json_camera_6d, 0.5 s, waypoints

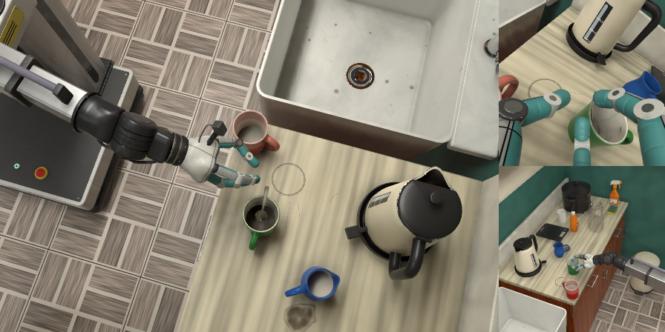R 2 16 954, 87 29 40, -20 95 -25, 28, tips 0 -23 147, 19 11 146, -19 11 146. Camera 1074, -1 -25 -97
{"arm": {"position": [0.002, 0.016, 0.954], "rotation": [0.450, -0.132, -0.883, -0.204, 0.948, -0.245], "gripper": 0.028, "thumb": [0.000, -0.023, 0.147], "index": [0.019, 0.011, 0.146], "middle": [-0.019, 0.011, 0.146]}}

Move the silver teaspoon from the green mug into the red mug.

{"arm": {"position": [0.001, 0.019, 0.964], "rotation": [0.449, -0.132, -0.884, -0.204, 0.948, -0.245], "gripper": 0.029, "thumb": [0.000, -0.023, 0.146], "index": [0.019, 0.012, 0.146], "middle": [-0.019, 0.011, 0.146]}}
